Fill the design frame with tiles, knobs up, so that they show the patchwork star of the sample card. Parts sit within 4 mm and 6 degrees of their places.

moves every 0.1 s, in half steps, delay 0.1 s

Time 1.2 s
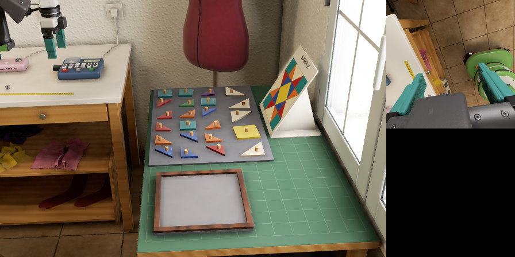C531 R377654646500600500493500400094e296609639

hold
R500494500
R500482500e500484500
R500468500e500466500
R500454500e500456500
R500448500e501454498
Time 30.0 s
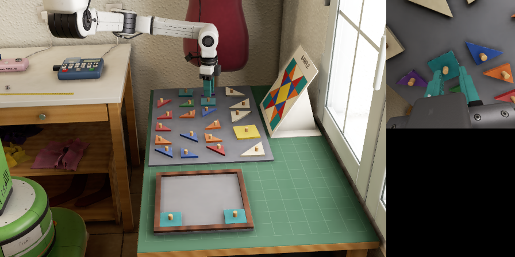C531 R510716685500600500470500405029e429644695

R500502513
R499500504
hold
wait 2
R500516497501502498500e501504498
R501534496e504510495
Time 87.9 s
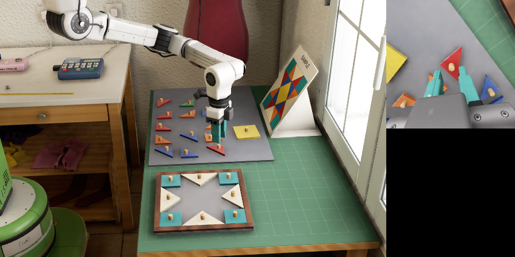C531 R517717598500600500452500412029e469650665

R498536496502500501500
R498528499502500501470
R500518500
R500510500
hold
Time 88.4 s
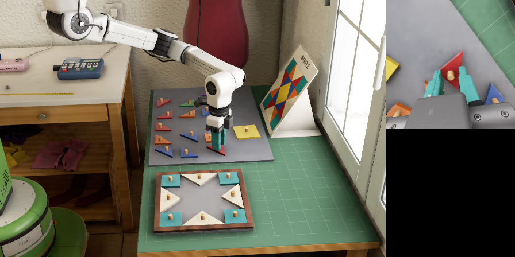C531 R516724598499600501452500412029e468654663

hold
hold
hold
hold
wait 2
R500484500
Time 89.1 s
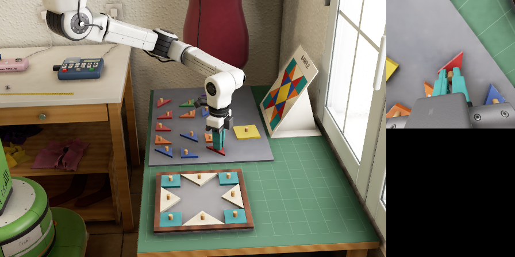C531 R516725598499600501452500412010e468654663

R498468499498500499500e504482508
R493456489e508476506
R487456478
R474464457
R464474438
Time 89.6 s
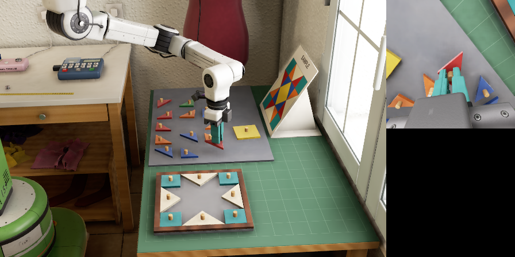C531 R515716595500600500453500412010e469650664

R452488420
R444496408e530512446
R441500403e532512438
R441498403
R441500403
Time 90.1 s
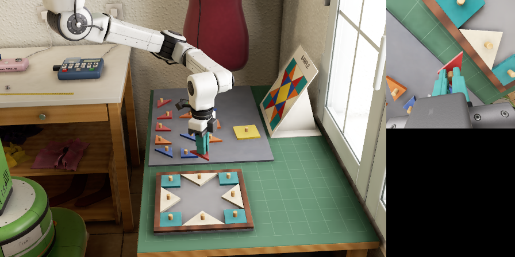C531 R501714572500600500453500412010e476652653

R441502403
R444506405e523514417
R447506411
R455508423
R464508438
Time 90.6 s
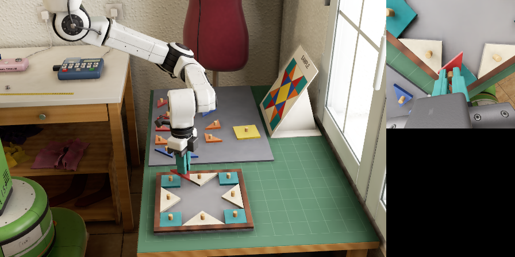C531 R486715548500600500452500412010e482657632

R474508457
R482506474
R493504489
hold
R500500500
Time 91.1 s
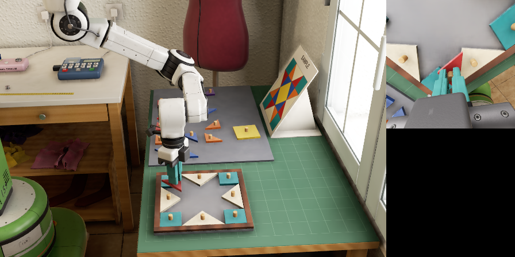C531 R482717540500600500453500412010e483659622

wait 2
R500512500
R500526500
R500530500
R500524500
R496516502
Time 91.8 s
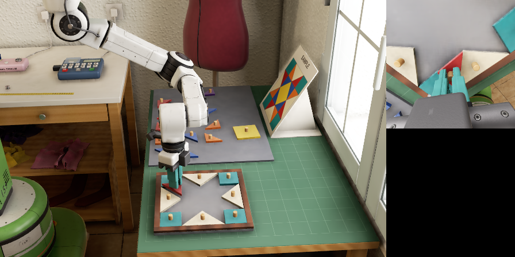C531 R482721539500600500452500412010e481661622

R495510503
R496504502
R497502500500500500510
hold
hold
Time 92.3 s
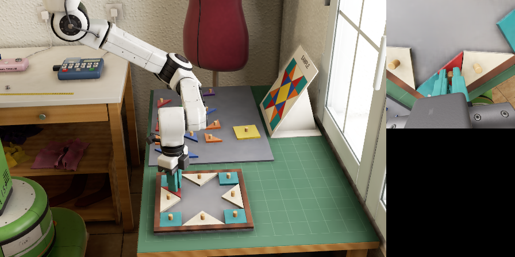C531 R481724540500600500452500412010e480663623

R500500500
hold
hold
hold
hold
R500484500e508486499
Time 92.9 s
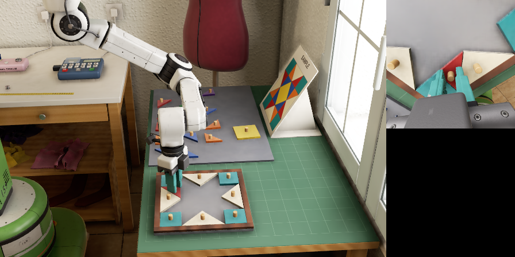C531 R481724540500600500452500412020e480663623

R499468502500502500500
R498456512
R495456525500498500509
R492470546
R488486566500496500500
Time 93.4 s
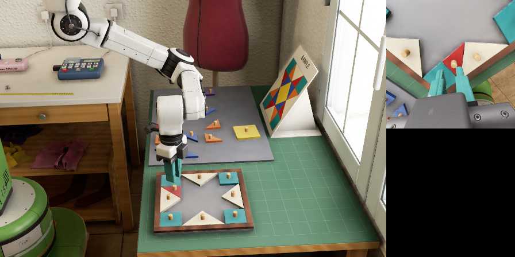C531 R480715543500600500453500412020e482659625

R484496586502496501500e477498583
R482498598502496501500e469496595
R483500604500496500500e461494601
R482500605500496500500e453492602
R482500605502496501500e446488601
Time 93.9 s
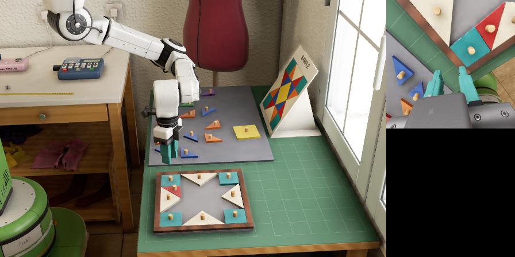C531 R476714567500600499456500410029e475658648

R482500605502496501500e440482599
R482500605502494501500e433478598
R482498605e427474595
R482498605500496500500e419468589
R483500604500496500500e413462587
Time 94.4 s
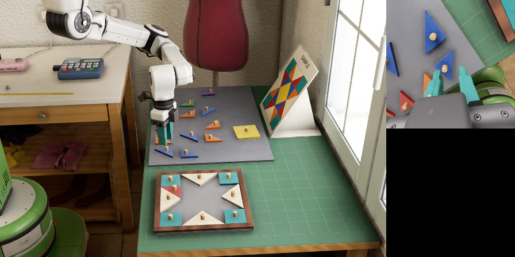C531 R471714595500600500459500409029e458654674

R483500604502496501500
R481502602502496501500
R480504601500494500500
R482506595
R487506583500496500500
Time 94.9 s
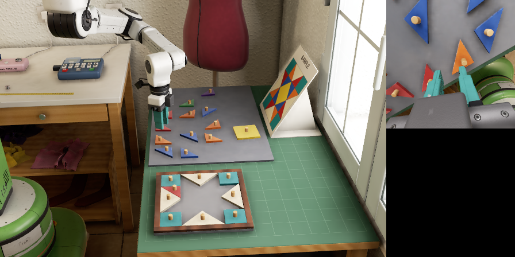C531 R466715622500600500463500407029e433644694

R490508568502496501500
R492506546
R495506527
R497504513
hold
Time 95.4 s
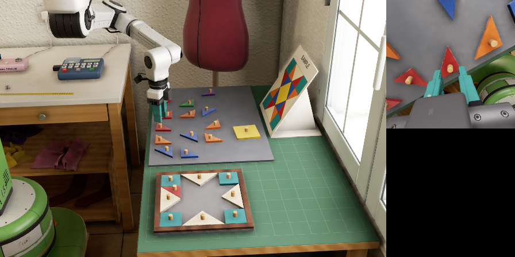C531 R464717635500600500465500406029e418638700

hold
hold
R500516500500498500500
R497532500
R497536500
R499528502500500500470
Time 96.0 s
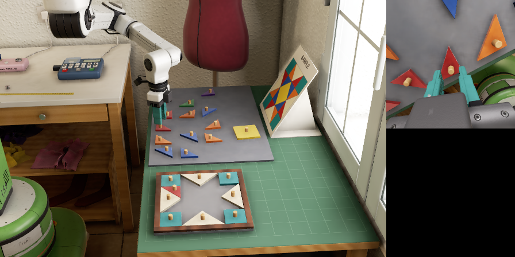C531 R464720636500600500466500406029e417640700

R500518500e501506498
R500508500e503500500
R500502500e502498501
hold
hold
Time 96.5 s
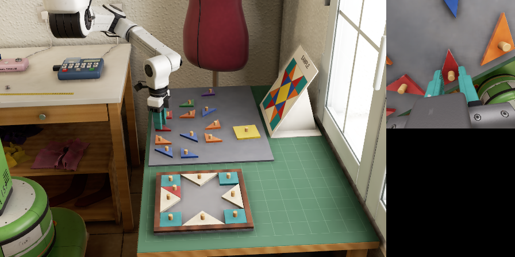C531 R464724636500600500466500406023e417641699

hold
hold
hold
hold
R500484500
R500468497
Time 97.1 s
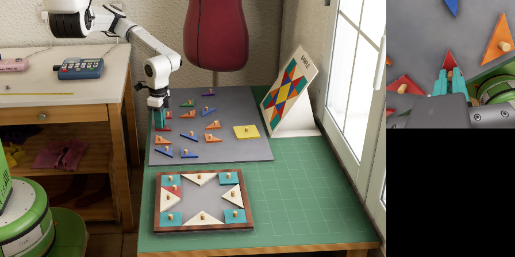C531 R464724636500600500466500406010e417641699

R505458488
R512456476
R522464456500498500500
R532476435
R541490414
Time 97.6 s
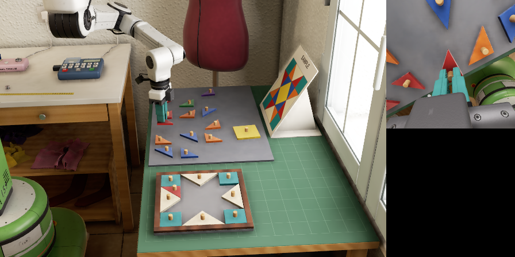C531 R467714629500600500467500406010e423639699

R547496404500498500500e610536444
R550500398e612534433
R550500398500498497500
R550500398500498497500
R550498398
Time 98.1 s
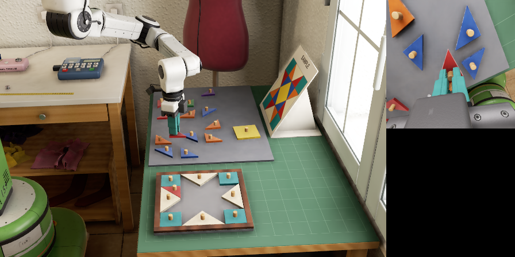C531 R480714603500600500468500405010e450648683

R550500398500498500500e584518411
R548500397e578512409
R548500397498498499500e569508406
R550498398498498499500e560504404
R551498399498498499500e554500402
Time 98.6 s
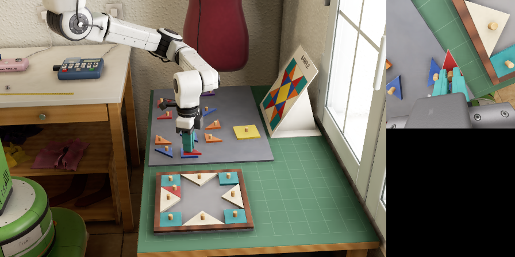C531 R493714576500600500470500405010e472653659

R551500399498498499500e547498401
R551500399500498497500e543494400
R551498399500498497500e537490398
R551500399498498499500e531488395
R551502399498498499500e524486394
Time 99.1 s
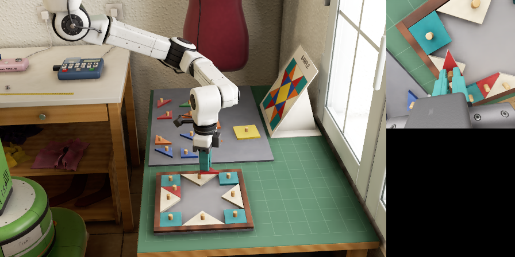C531 R506714550500600501472501404010e485652632

R550504401e517486394
R548506407500498497500e509484397
R543508421
R536508436498498499500
R526506457
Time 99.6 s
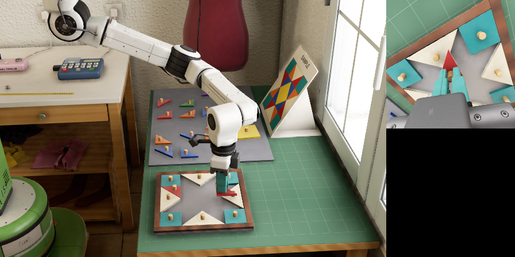C531 R517716526499600501473501404010e488648604

R518504473
R511502491
hold
hold
hold
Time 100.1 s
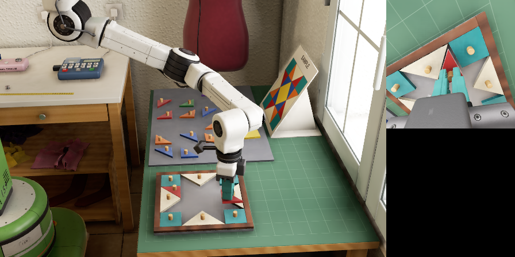C531 R520717521500600500474500404010e487647596

R500512500
R498524499
R498528499
R500524500
R501516498
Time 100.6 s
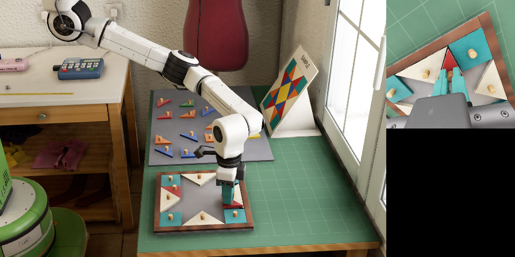C531 R520721521500600500474500404010e487649595

R504510498
R504504498500498497500
R504504498500498497510
R503500500500500500500
hold
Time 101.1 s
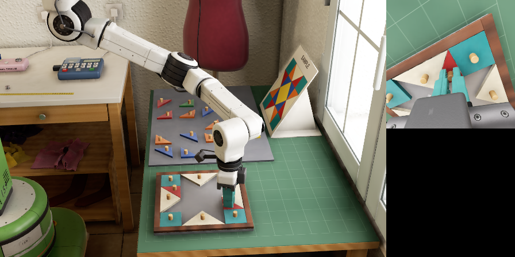C531 R521723520501600500474500403010e486650594

R500500500
hold
hold
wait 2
R500484500
R499468502
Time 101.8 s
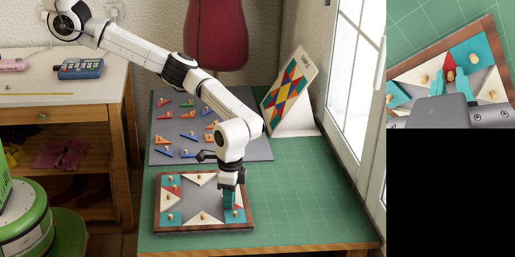C531 R521724520500600500474500403020e486650594

R495456512e514478520
R491456523500500500509
R482470545500498500500
R476488566
R469498586502498501500
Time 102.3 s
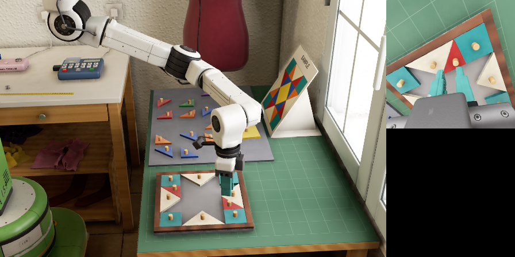C531 R519714525501600500475500403020e488647602

R464498598502498501500e492516606
R460500603e485514610
R459500604499496502500e478514610
R459500604
R460500605502498501500
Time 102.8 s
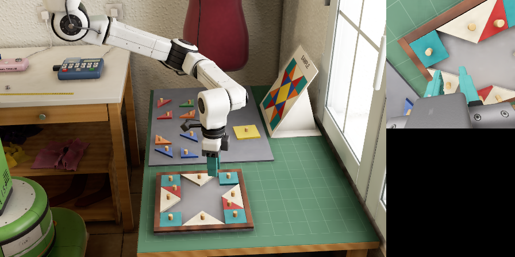C531 R510714550501600500477500403029e485651629

R462500604502498501500
R462500604e454502597
R462500604502498501500e448496598
R462500604502498501500e441496594
R460500605e434494593
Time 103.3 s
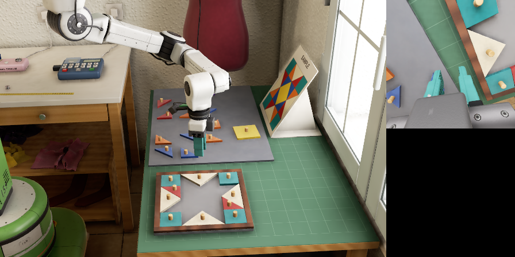C531 R500714577501600500479500402029e474653656

R460500605500498503500e428490591
R462500604502496501500e423488584
R462500604e418486578
R462500604502498501500e413482575
R462500604500498503500e408476571
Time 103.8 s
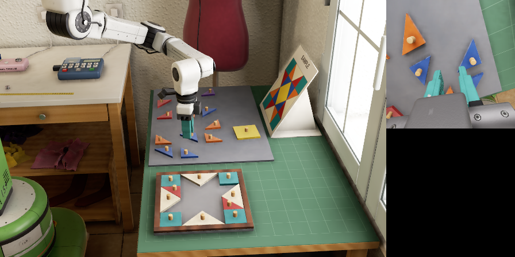C531 R489714605501600500481500402029e454651679

R462500604e403474565
R462500604500498500500e398472558
R460500603500496500500e398468550
R463500602
R464504598500498500500
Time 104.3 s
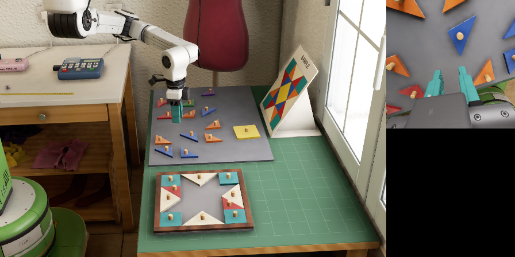C531 R479714632500600500483500401029e427644696

R464506595
R469506583502498501500
R476506566
R484508544500498500500
R490506528
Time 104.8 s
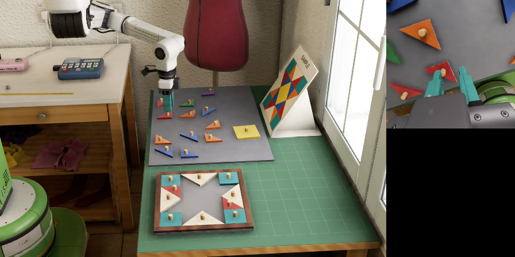C531 R471716655500600500485500401029e405638701

R496502515
R499500504
hold
hold
hold
R500516500
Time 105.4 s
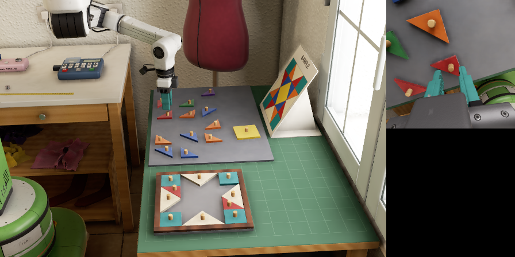C531 R469717659500600500485500401029e402637702

R500534500
R498538499e504516495
R498530499502500501471
R500518500
R500508500
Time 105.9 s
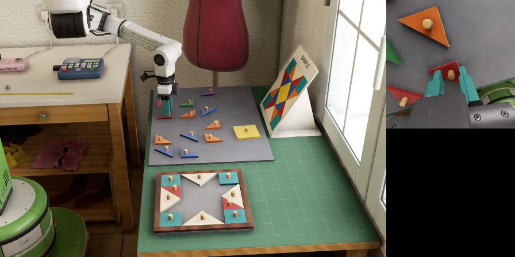C531 R469724659500600500485500401029e403640701

hold
hold
hold
hold
hold
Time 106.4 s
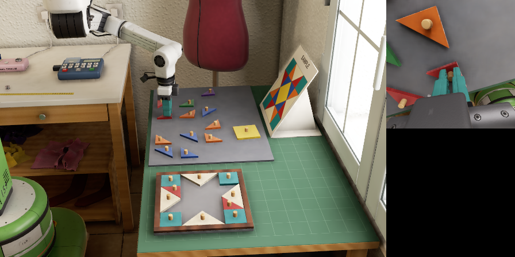C531 R469725659500600500485500401011e403641701

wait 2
R500484500
R500468497498500499500
R502458488
R508456475
R519464453
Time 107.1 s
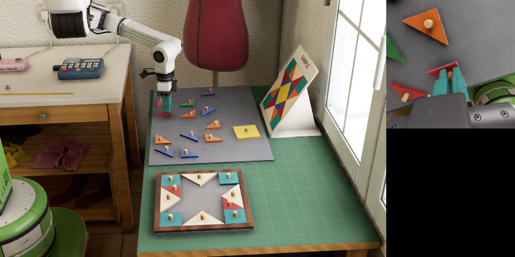C531 R469719658500600500486500401010e402639701

R527476431
R534488411
R537496398e603528475
R538500393e612528464
R539500392
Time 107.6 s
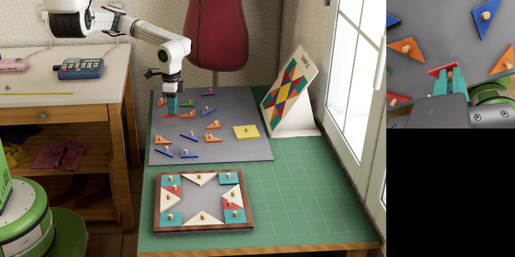C531 R477714639500600500485500401010e421642698

R541500393
R539500392
R541500393
R539498392e597520425
R538500393e591514420
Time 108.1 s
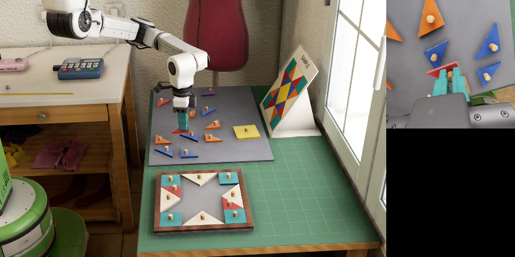C531 R487714611500600500486500401010e448650683

R538500393e584514414
R541500393e576514410
R541498393e572508406
R538500393e563504404
R538502393e556502400
